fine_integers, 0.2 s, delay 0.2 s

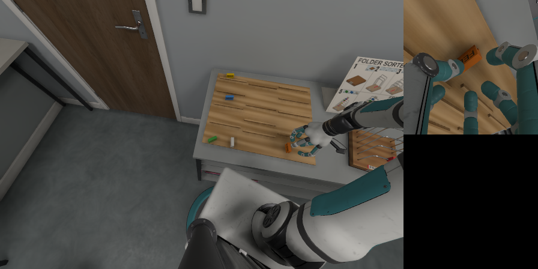R 446 -21 87, -10 23 -97, -34 91 25, 31, tips 0 -26 147, 40 -13 147, 13 18 147, -13 18 147, -41 -13 147. Base. Camera -5 217 765, 37 21 -90, 49 -87 0
44620,-2064,8663,5513,-30156,-3794,3058,0,-2649,14684,4044,-1299,14707,1269,1760,14662,-1262,1763,14665,-4063,-1349,14665,0,0,0

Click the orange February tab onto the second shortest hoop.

44373,-945,7221,6455,-29976,-3880,3065,0,-2639,14680,4072,-1321,14724,1300,1814,14744,-1292,1817,14748,-4069,-1361,14659,-2,2,1
